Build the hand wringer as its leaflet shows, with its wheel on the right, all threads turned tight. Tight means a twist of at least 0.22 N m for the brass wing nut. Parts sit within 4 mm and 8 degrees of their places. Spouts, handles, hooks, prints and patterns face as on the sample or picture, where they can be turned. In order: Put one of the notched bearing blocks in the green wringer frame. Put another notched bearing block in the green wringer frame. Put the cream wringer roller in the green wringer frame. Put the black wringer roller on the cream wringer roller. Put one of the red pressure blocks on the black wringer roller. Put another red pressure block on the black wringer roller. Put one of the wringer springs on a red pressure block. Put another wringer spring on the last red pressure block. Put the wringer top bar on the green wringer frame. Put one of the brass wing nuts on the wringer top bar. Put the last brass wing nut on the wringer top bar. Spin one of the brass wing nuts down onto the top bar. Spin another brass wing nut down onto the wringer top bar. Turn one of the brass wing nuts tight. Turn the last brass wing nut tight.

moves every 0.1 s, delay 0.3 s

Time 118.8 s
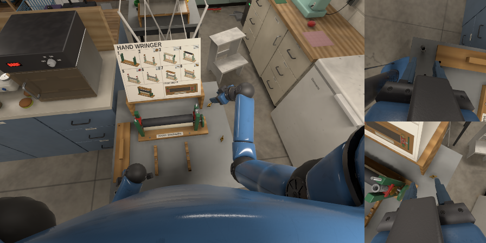C562 R546683388465581547570489571049e558647282 L430709273451586487482504598044e438643205 E493562

hold
hold
hold
L497502500
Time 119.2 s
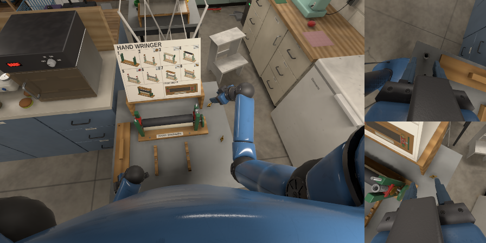C562 R546683388465581547570489571049e558647282 L426714270449584483469500595044e440643205 E493562

L494506499500500501500
L491511499
L488515499
L488516498
L489515497500501501500
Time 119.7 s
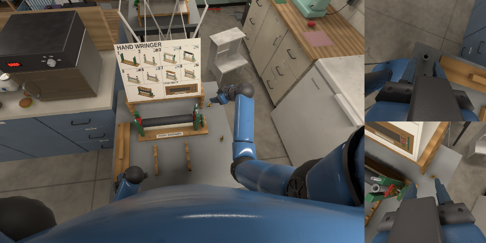C562 R546683388465581547570489571049e558647282 L424716270448584483470500595044e442643204 E493562

L492512497
L495508498
L498504499
hold
